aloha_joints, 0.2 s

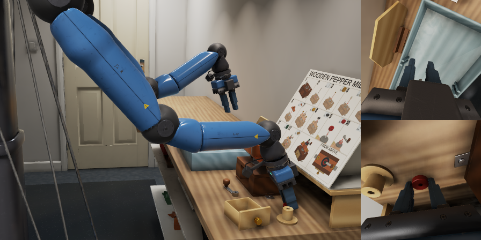R joints -13 33 55 -7 -67 19, 693 -105 19, 37 -3 -93, 9 100 0, 33. L joints 18 35 86 9 -106 -91, 648 364 202, 29 -7 -96, -93 -24 -26, 25. Torso joints 774. Base. Camera 192 -1075 505, 17 96 -23, 99 -17 2
[0.315, 0.608, 1.497, 0.165, -1.844, -1.590, 0.27, -0.220, 0.568, 0.960, -0.126, -1.162, 0.340, 0.35, 0.774, 0.000, 0.000, 0.000]

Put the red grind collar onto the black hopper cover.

[0.315, 0.608, 1.497, 0.165, -1.844, -1.590, 0.27, -0.219, 0.565, 0.981, -0.124, -1.180, 0.337, 0.24, 0.774, 0.000, 0.000, 0.000]
